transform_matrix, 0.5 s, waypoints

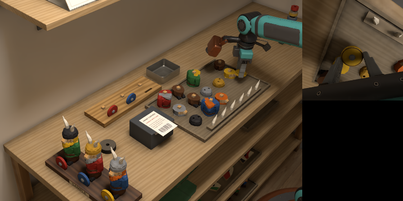R 578 -122 62, 2 1 -100, -72 69 0, 49. Base. Camera -240 1190 1043, 57 -55 -61, -68 -73 3
matrix: -0.690 -0.723 0.017 0.578 -0.723 0.691 0.011 -0.122 -0.020 -0.005 -1.000 0.062; gripper: 0.049
base: 0.000 0.000 0.000

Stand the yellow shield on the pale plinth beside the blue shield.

matrix: -0.894 -0.315 0.318 0.709 -0.298 0.949 0.101 -0.075 -0.334 -0.005 -0.943 0.076; gripper: 0.047
